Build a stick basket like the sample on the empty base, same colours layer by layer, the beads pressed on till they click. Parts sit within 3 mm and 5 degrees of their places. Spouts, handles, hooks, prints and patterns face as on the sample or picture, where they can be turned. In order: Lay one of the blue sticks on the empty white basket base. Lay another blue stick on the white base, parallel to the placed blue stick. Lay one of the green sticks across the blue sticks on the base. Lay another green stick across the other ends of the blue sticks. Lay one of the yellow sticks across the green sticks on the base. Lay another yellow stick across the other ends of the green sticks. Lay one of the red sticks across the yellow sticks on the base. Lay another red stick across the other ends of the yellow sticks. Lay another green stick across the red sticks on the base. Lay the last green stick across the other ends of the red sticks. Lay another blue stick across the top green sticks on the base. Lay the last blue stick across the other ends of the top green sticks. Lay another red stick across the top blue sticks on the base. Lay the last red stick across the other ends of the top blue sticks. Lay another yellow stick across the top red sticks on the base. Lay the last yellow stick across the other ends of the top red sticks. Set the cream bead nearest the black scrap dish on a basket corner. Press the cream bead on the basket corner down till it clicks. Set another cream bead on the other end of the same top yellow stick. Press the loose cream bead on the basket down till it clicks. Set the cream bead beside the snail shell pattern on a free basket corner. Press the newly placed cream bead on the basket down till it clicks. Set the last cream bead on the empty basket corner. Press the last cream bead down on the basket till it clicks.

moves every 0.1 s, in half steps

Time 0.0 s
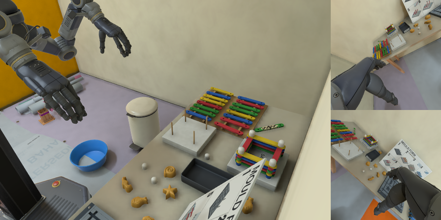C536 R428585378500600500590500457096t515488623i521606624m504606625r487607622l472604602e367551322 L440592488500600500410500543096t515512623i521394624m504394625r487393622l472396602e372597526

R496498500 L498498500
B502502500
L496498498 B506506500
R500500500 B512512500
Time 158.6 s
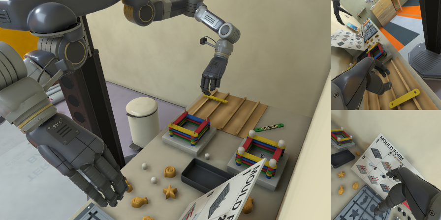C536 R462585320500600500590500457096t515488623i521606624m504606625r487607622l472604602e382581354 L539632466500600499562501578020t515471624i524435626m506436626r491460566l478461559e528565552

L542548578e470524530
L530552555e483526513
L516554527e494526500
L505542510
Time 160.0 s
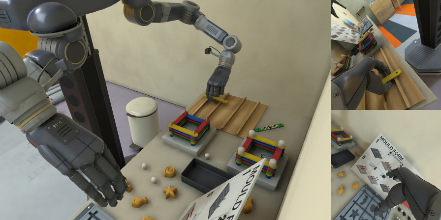C536 R462585320500600500590500457096t515488623i521606624m504606625r487607622l472604602e382581354 L545647476500600500561500579020t515471624i524435626m506436626r491460566l478461559e523574555

hold
Li500506500m500506500
Lt501499499i500501499m500501499
L498486500m500501499r500500499
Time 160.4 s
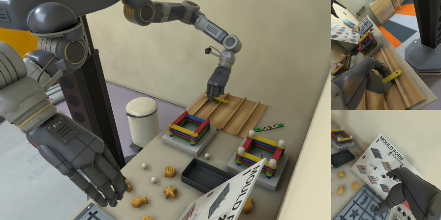C536 R462585320500600500590500457096t515488623i521606624m504606625r487607622l472604602e382581354 L545647476500600500561500579013t515469625i524440626m506440626r491460566l478461559e523574555

L496464498l501500499
L487444483t500498500e508470501
L475430460r499500499e519462489
L467428439e525460482
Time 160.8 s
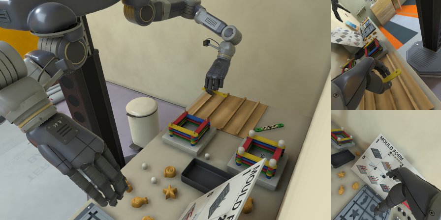C536 R462585320500600500590500457096t515488623i521606624m504606625r487607622l472604602e382581354 L541634470500600500561500579014t515469625i524440625m506440625r490460565l479461558e525568555

L461434429500498500500e530464472
L458440424e533470464
L456444422500498500500e536472457
L452458418e538476447
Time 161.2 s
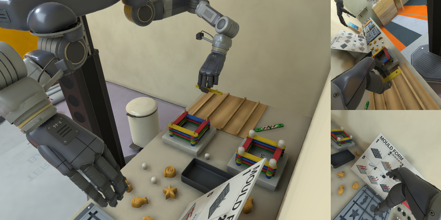C536 R462585320500600500590500457096t515488623i521606624m504606625r487607622l472604602e382581354 L532621453500600501560499580014t515469625i524440625m506440625r490460565l479461558e532560547

L451476412498498500500e542480431
L451490410e540486425
L451498410500498500500e539494417
L458506424e530498424
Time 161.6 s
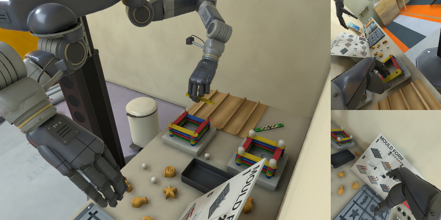C536 R462585320500600500590500457096t515488623i521606624m504606625r487607622l472604602e382581354 L521619433500600501559499580014t515469625i524439625m506440625r490460565l479461558e541557530

L470520447498498500500e518502445
L482520473e508508471
L492510493
hold
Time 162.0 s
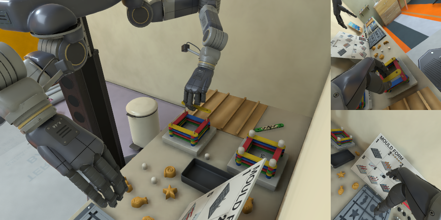C536 R462585320500600500590500457096t515488623i521606624m504606625r487607622l472604602e382581354 L518622427500600500559500581014t515469625i524439625m506440625r490460565l479461558e543557522

hold
hold
L500510504500502500500
L500522506500506500500
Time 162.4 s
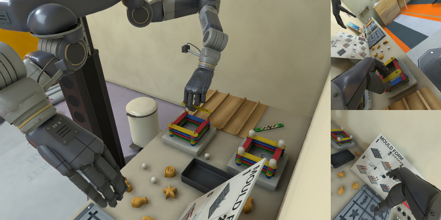C536 R462585320500600500590500457096t515488623i521606624m504606625r487607622l472604602e382581354 L518624428500600500560500580014t515469625i524439625m506440625r490460565l479461558e543558522

L500526506500506500500
L500524506500506500500
L500518502
L496514500
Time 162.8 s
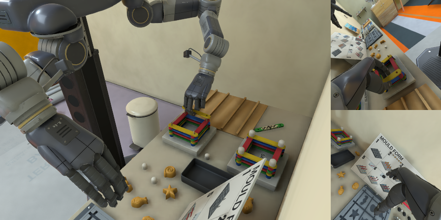C536 R462585320500600500590500457096t515488623i521606624m504606625r487607622l472604602e382581354 L518629428500600500562500578014t515469625i524439625m506440625r490460565l479461558e543562522

L496510500
L498506502
L500504502
L500504502
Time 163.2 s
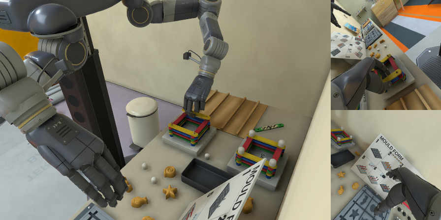C536 R462585320500600500590500457096t515488623i521606624m504606625r487607622l472604602e382581354 L518631428500600500562500578014t515469625i524439625m506440625r490460565l479461558e543563521

hold
hold
hold
L500510502
L500518502e500504498
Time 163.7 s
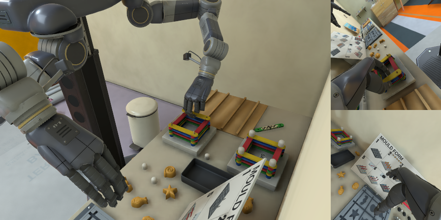C536 R462585320500600500590500457096t515488623i521606624m504606625r487607622l472604602e382581354 L518631428500600500562500578014t515469625i524439625m506440625r490460565l479461558e543564521

L498512502
L498504502
hold
hold
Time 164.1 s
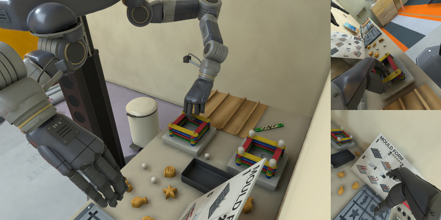C536 R462585320500600500590500457096t515488623i521606624m504606625r487607622l472604602e382581354 L518634428500600500562500578014t515469625i524440625m506440625r490460565l479461558e543564521

hold
Lt500499500
Lt500501500i500499500m500499500
Lt500502500i500497500m500497500
Lt500504500i500496500m500496500
Lt500505500i500495500m500495500
Lt500503500m500495500r500500501l500500501
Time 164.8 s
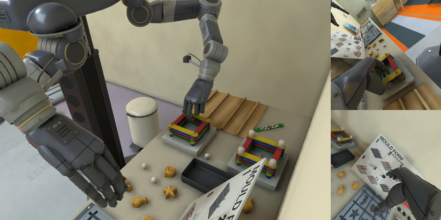C536 R462585320500600500590500457096t515488623i521606624m504606625r487607622l472604602e382581354 L518634428500600500562500578022t515473625i524436625m506436625r490460565l479461558e543564521

hold
hold
Li500499501
L500496504
L500478504
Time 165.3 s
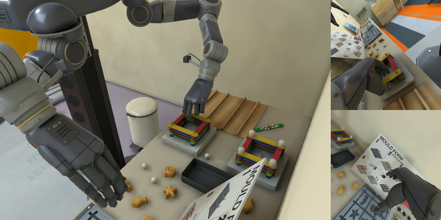C536 R462585320500600500590500457096t515488623i521606624m504606625r487607622l472604602e382581354 L518633428500600500562500578026t515474625i524433626m506433625r490460566l479461559e543564521

L500458500i499500500
L503442486500494500500
L508436469500488500500e508458477
L517456443498482500500e509468457
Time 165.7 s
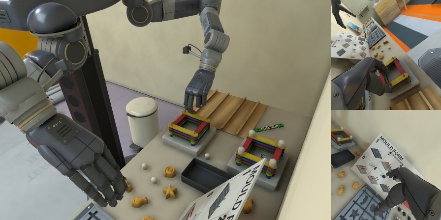C536 R462585320500600500590500457096t515488623i521606624m504606625r487607622l472604602e382581354 L519622424500600501559500581026t515474625i523433626m506433625r490460566l479461559e544558519

L524484420498476500500e511486435
L527500412500474500500e508492426
L527504414500472500500e504492424
L525514418500470498500e500496428
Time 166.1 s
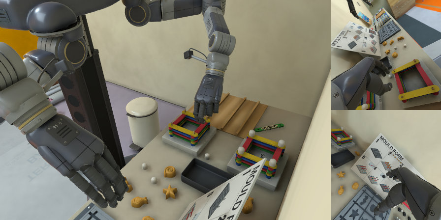C536 R462585320500600500590500457096t515488623i521606624m504606625r487607622l472604602e382580354 L523620408500600501545500589026t515474625i523433626m506433625r490460566l479461559e545555504

L522530427498472498500e496502429
L513558457498474500500e496514452
L507574485498476500500e498520474
L502566500498484498500
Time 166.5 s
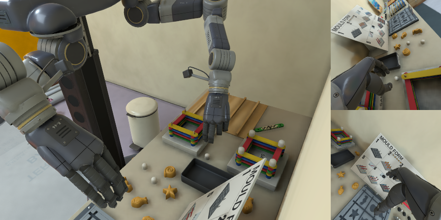C536 R462585320500600500590500457096t515488623i521606624m504606625r487607622l472604602e382581354 L527632394500600501523500597026t515474625i523433626m506433625r490460566l479461559e544557493

L498546504498490498500
L498524504
L498508502500498500500
hold
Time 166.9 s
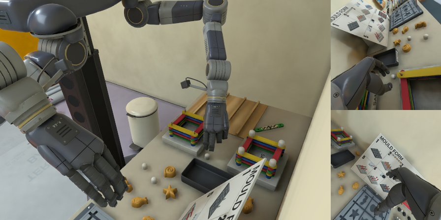C536 R462585320500600500590500457096t515488623i521606624m504606625r487607622l472604602e382581354 L527638394500600500519500598026t515474625i523433626m506433625r490460566l479461559e544559492

hold
L495512492
L489528483
L489540485
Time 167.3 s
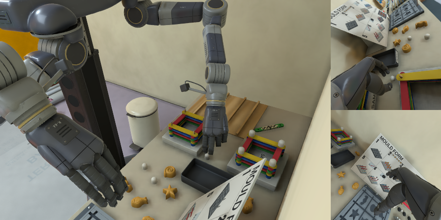C536 R462585320500600500590500457096t515488623i521606624m504606625r487607622l472604602e382581354 L526641392500600500518500598026t515474625i523433626m506433625r490460566l479461559e543561489

L495544492e493522481
L498536498e495518490
L500520502
L498510504
